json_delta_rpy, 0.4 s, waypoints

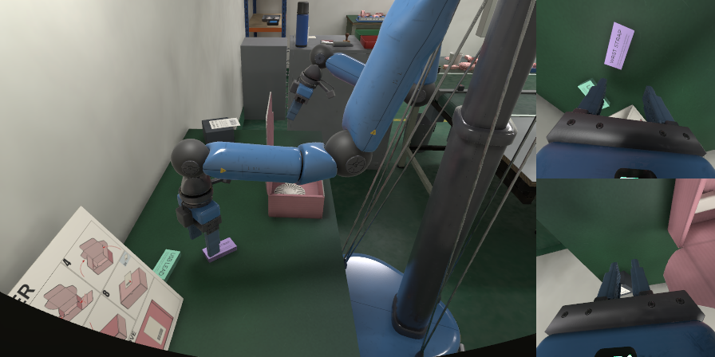R 421 -198 161, 40 8 -92, -21 98 0, 22. L 457 413 92, 0 0 -100, -88 48 0, 65. Base. Camera 131 895 648, 27 -78 -56, -95 -33 -1

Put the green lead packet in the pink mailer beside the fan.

{"right": {"position": {"x": -0.2, "y": -0.1, "z": 0.1}}, "left": {"position": {"x": 87.4, "y": 30.3, "z": -21.1}, "rotation": {"roll": 0.0, "pitch": 0.0, "yaw": 33.5}}, "base": {"forward": 0.5, "left": 0.1, "turn_left": 0.0}}
